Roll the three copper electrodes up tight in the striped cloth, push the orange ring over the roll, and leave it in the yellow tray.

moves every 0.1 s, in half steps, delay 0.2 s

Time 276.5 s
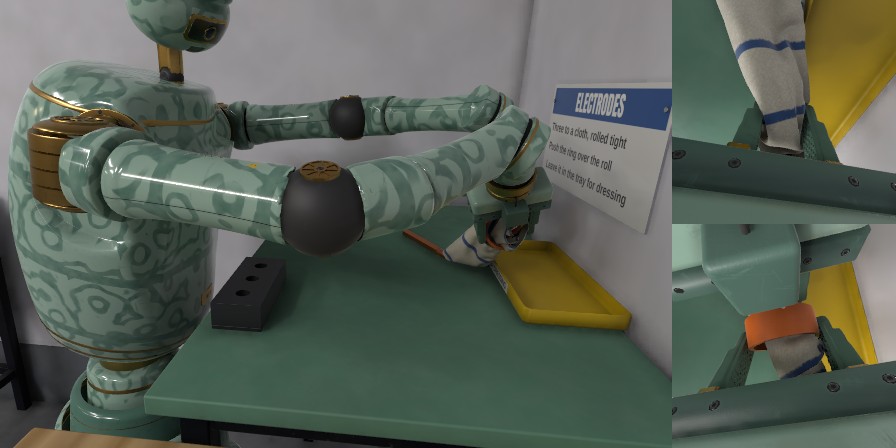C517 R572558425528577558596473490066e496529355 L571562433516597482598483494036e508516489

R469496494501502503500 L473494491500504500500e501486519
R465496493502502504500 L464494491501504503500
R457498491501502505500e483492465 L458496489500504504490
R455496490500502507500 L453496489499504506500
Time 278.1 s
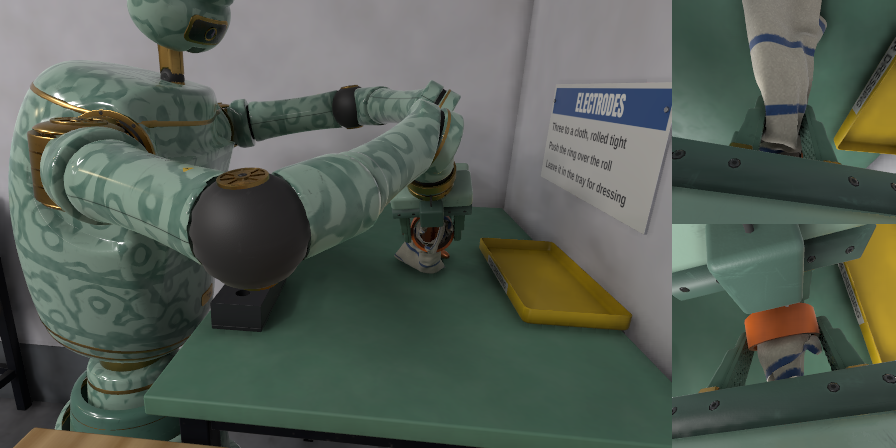C517 R538558419522579557597487481066e482527331 L538562427501598483598496483033e508511502

R490498501501500503500
L496498500
hold
hold
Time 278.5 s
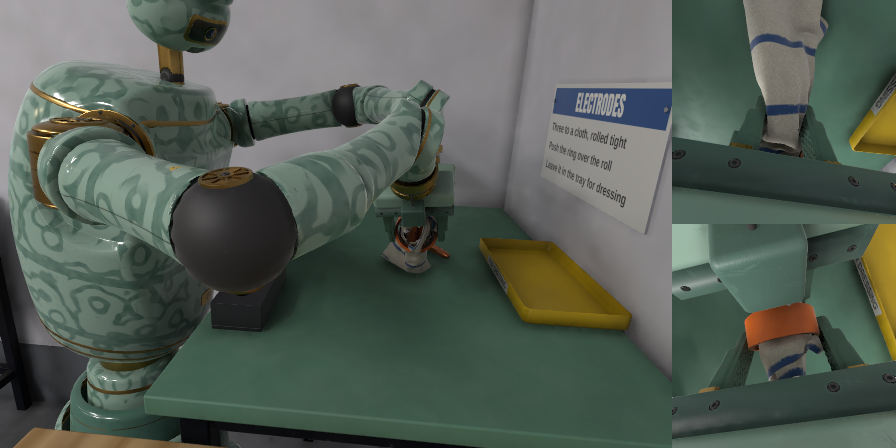C517 R534558419520580557597490480066e481527330 L534562427499598482598498483033e508510503

L496496500500500500500
hold
hold
R497506501 L497506498499500502500
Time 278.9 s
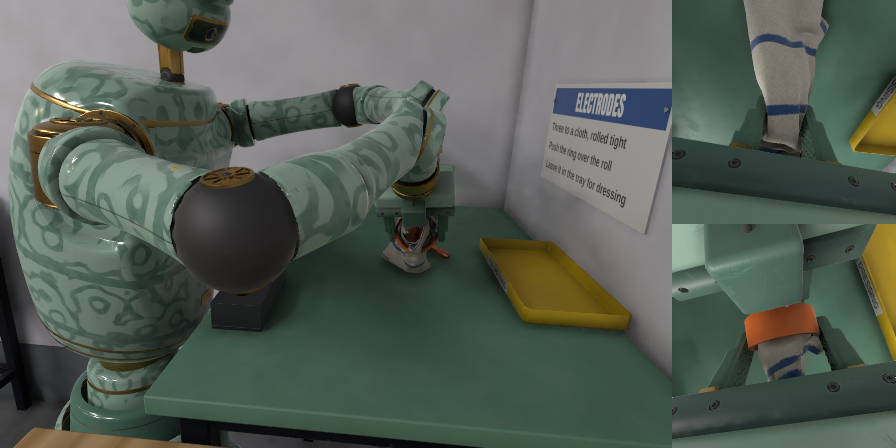C517 R534558419520580557597490480066e481527330 L534562427499599483598498483033e508510503

R496516500502500501500 L495514497e502506497
R495518497 L493518496501500503500e501506494
R495516497502500501500 L493518496e501512498
R494518494 L492520493e502514497
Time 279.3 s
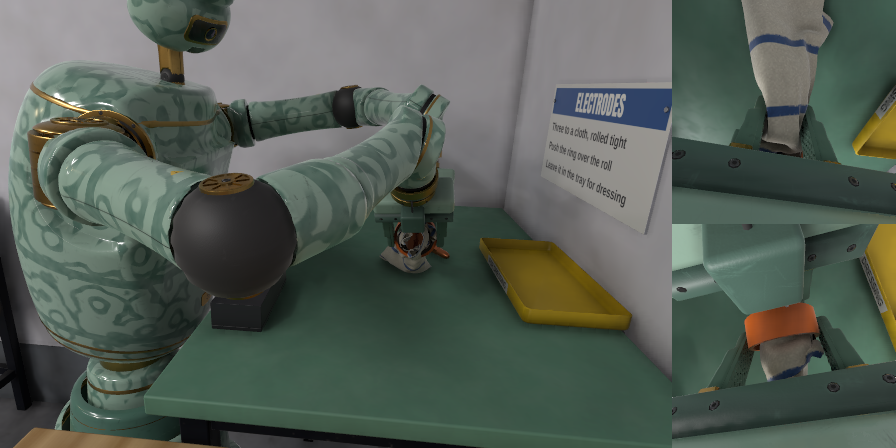C517 R533561418520580557597491480066e480528329 L534565426498599483598499483034e508511503

R493520492500500500500 L493524489497500501500e502516497
R493518489 L492524486e502516492
R493516489500500500500 L494522487497500501500e501516494
R493512489497500501500 L493520489497500501500e502516497
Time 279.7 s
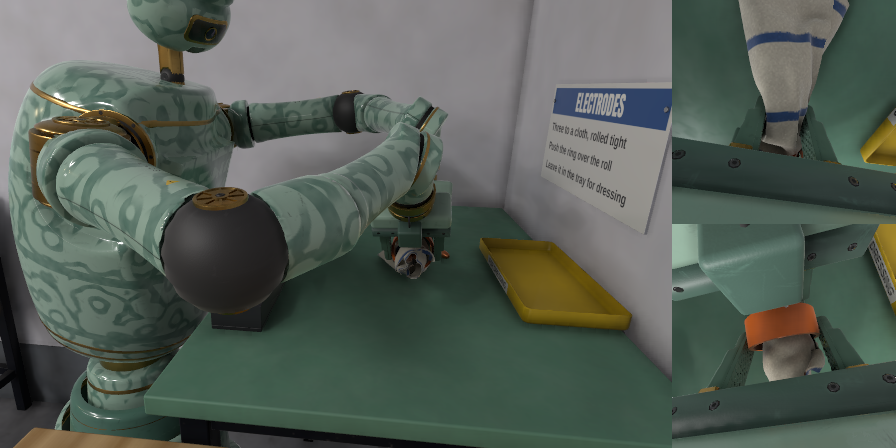C517 R532567416519580556598491480066e479531328 L532570424497598482598500483034e509514501

R495508493 L493516492497500501500e501514498
R497506494498500499500 L495516493496500500500e502514501
R495506493498500499500 L495516493e501512498
R495506493 L495518493496500502500e501514498
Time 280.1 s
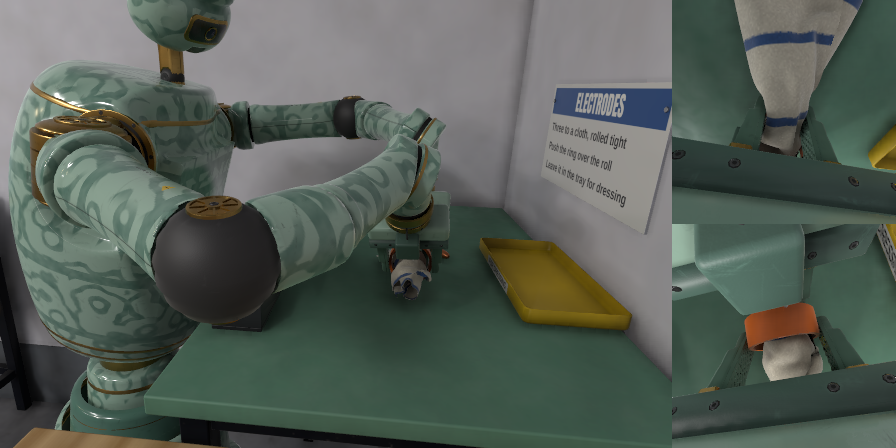C517 R531570414518582554598491480066e478532327 L531573422497598480598499483034e509517501

R497504494500500500500 L497516494e501514498
R498500496 Le501510498
L498506499
hold
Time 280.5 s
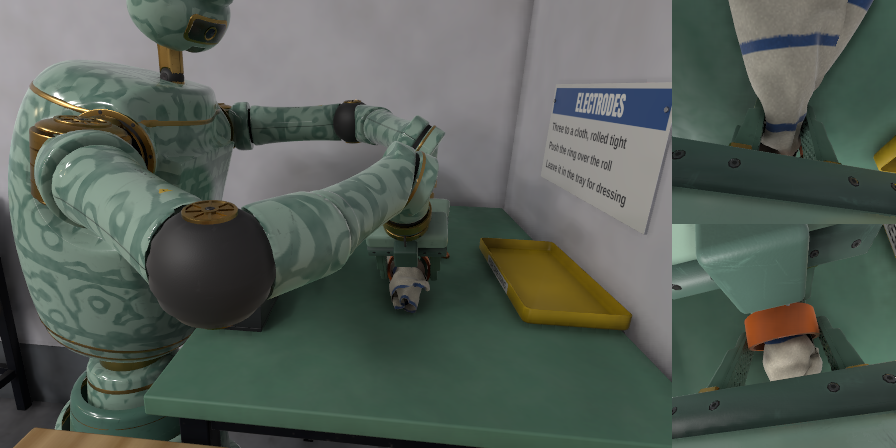C517 R531572413518583553598491480066e477533326 L531576420496597478599500483034e509519500

hold
L497506501
hold
L497504501
hold
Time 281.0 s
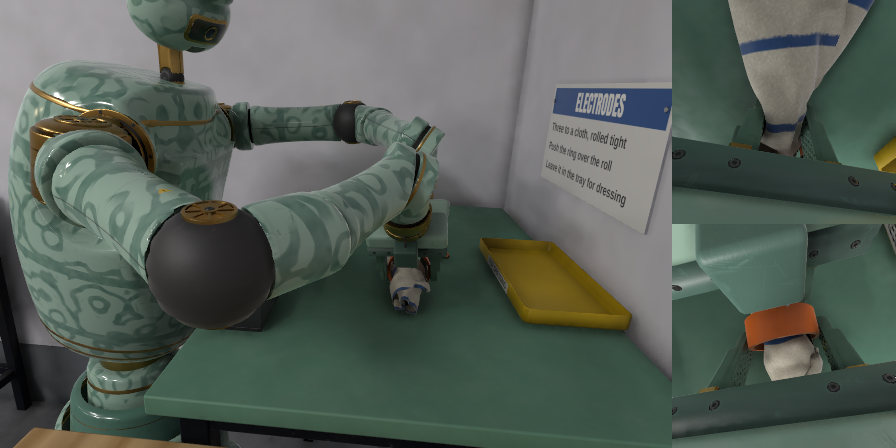C517 R531572413518583553598491480066e477532326 L531576420496597478598500483034e509519500

hold
hold
hold
hold
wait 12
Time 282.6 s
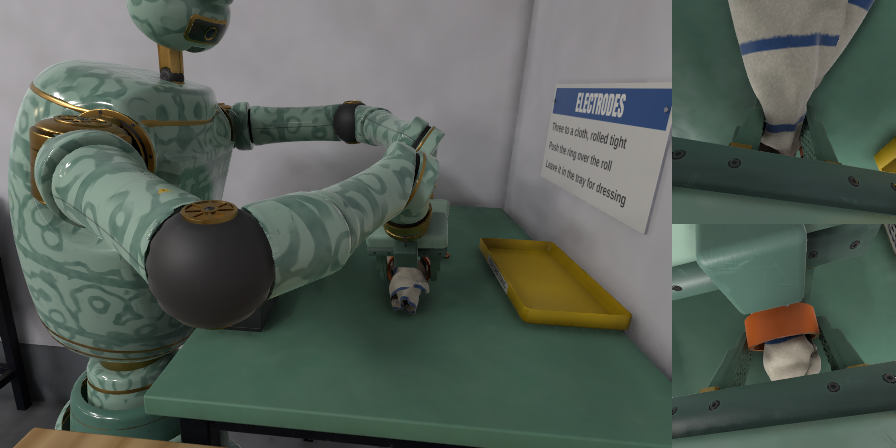C517 R531572413518583553598491480066e477532326 L531576420496597478598500483034e509519500

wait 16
R498498499500500500500
R498500499 L497508501500500500513
R497502501498500499500
R497502501497500501500 L497504501500500500538
hold
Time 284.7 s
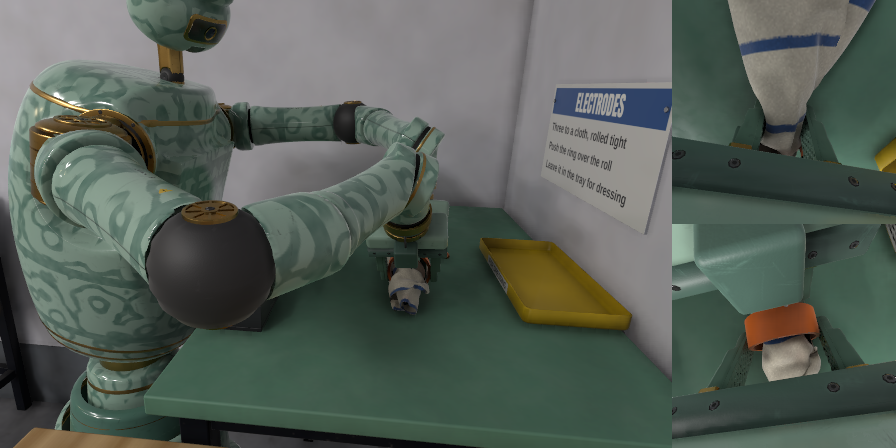C517 R531573413518583553598491480066e477533326 L531577420496597478598500483046e509520500

L500496500
hold
L499494502
L499474506
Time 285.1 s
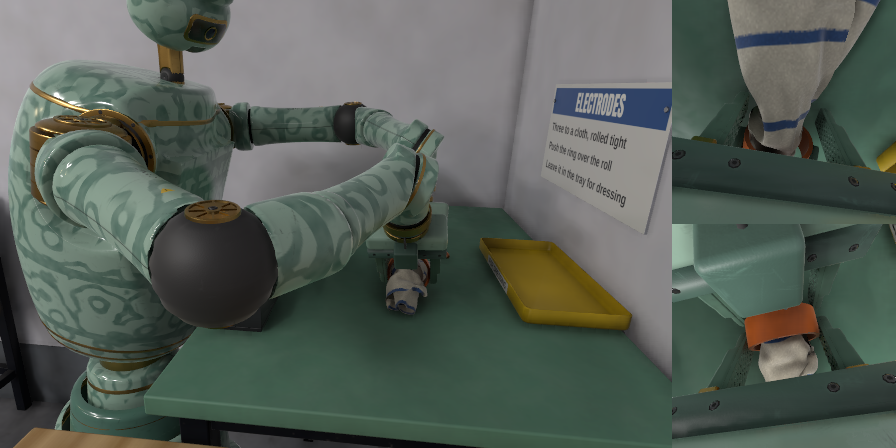C517 R531574412518584552598491480066e477532327 L531577420496597478598500483072e509520500

L501450510501500498497
L503446518500500500500
L503454530497500501492
L510472554487500502500
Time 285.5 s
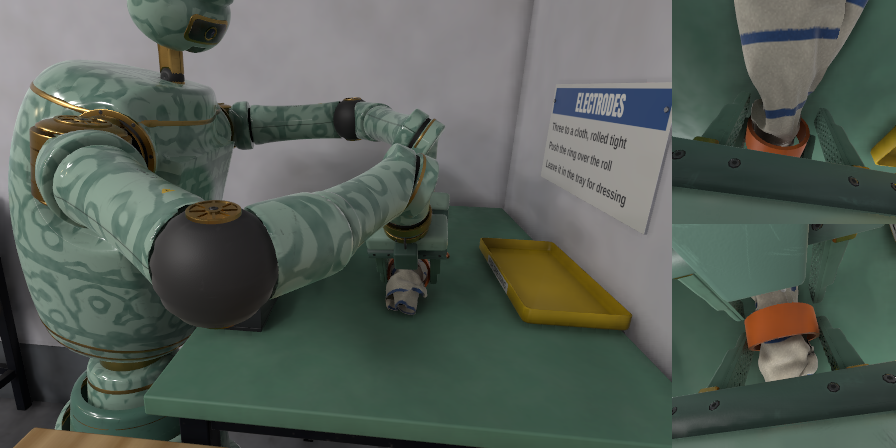C517 R531574413518584552598491480066e477532327 L531570422497598478598499482069e509515502

R499498502 L513488577479500504492
L513496589476500505500
L513498589476502505495e476530604
L512506579478502506500
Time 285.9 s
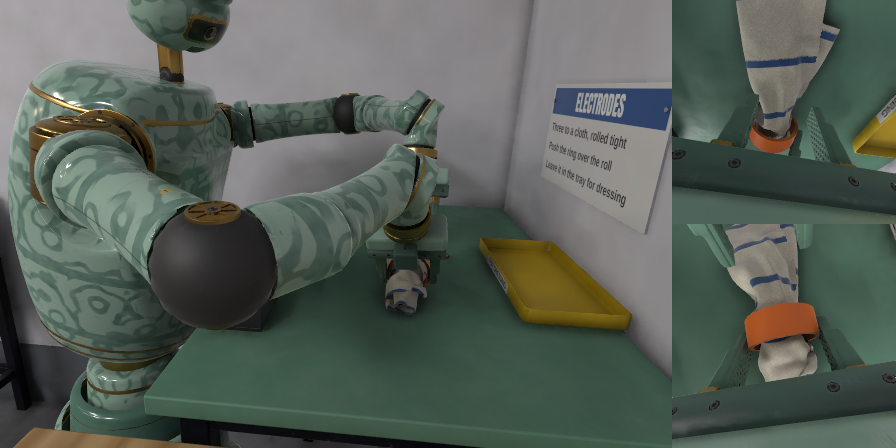C517 R531574413518584552598491480066e478533327 L534564435495594467599499483053e507518522

L513514570481500505500
L511522564484500504500
L509524561484500504496
L508526558485500503500
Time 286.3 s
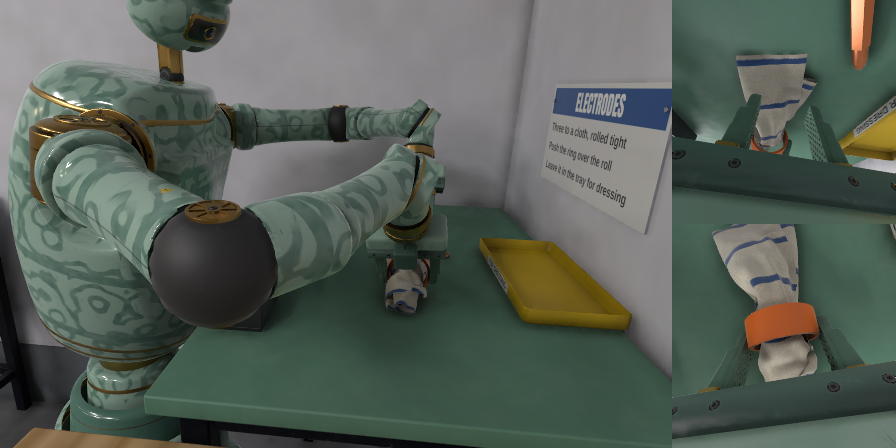C517 R531574413518584552598491480066e477533327 L537566452492587452598499482048e500526540

L508524553486500504500
L504514533492500502500
hold
L497500501500500500500
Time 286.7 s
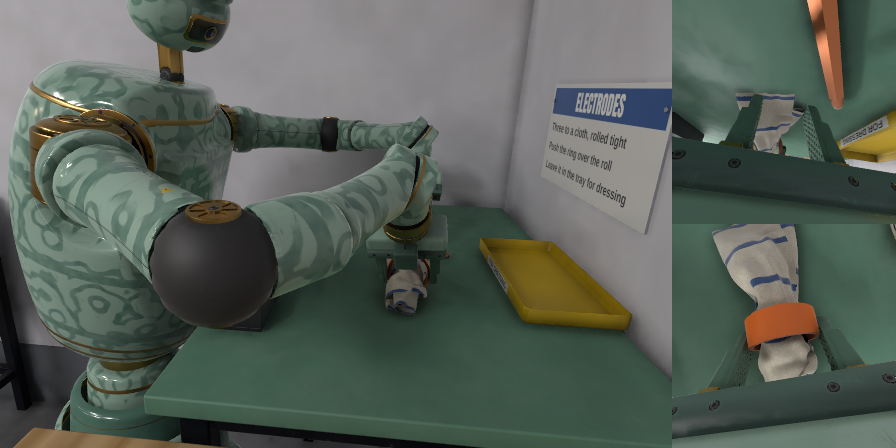C517 R531574413518584552598491480066e477532327 L539572464490581443598500482044e495532548

hold
hold
hold
hold
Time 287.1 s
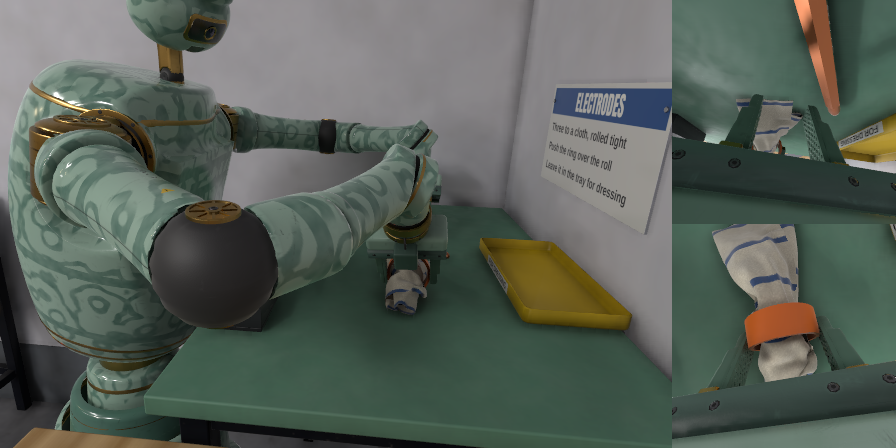C517 R531574413518584552598491480066e477532327 L539572465490581442598500482044e495532548

hold
hold
hold
hold
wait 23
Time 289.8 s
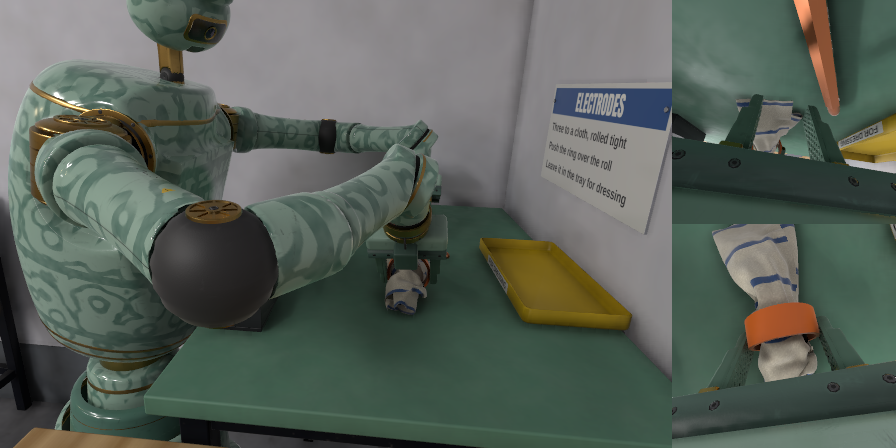C517 R531574413518584552598491480066e477532327 L539572465490581442598500482044e495532548

R498498499500500500510 L509492505514488499497
R498498499500500500532 L516488512529474498500
R498496499 L518486513532470498500
R498498496 L517486515533472499500
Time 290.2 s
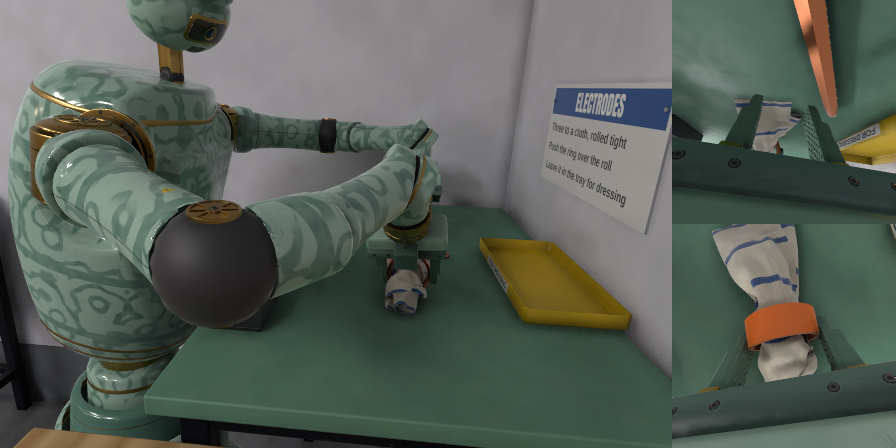C517 R531574413518584552598492480079e477532327 L540571465494585448599501489041e496528547

R495494485502498504500 L519490516534472501500
R490488469505498507500 L518496513533472503500
R490484462507498508500 L515502511532470505500
R488484461507498508495 L513504510532470505500
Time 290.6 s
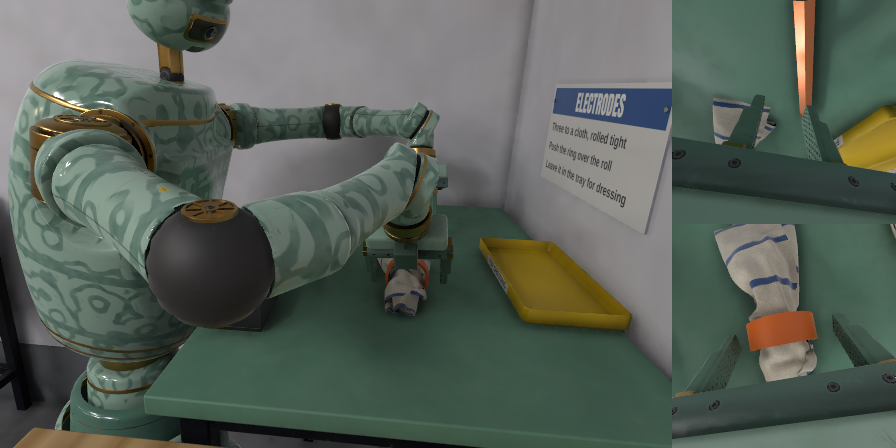C517 R530573410516583553598494481098e475532324 L545570469502596471599501512041e500519541

R488492456504498505500 L513506510531472506500
R490498450503498502491 L512506511528474507500
R490502446506500501500 L506504506519484504500
R489504443504500500494 L502500501507494500500
